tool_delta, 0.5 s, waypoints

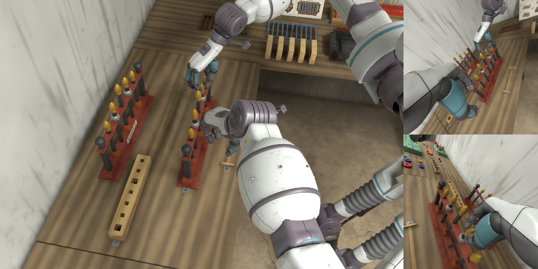R 0 933 994, -2 100 -1, -88 -2 -48, 14, tips 22 42 153, 35 74 155, 8 77 154. L 54 837 652, 0 100 0, 62 0 -78, 45, tips 21 -25 153, 34 -91 155, 9 -91 154. Camera 1172, 0 77 63, 100 0 0

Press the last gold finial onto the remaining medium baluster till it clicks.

R483469449500500500531t500484500i499517500m501516500 L499500500500500500501t500500500i500500500m500500500
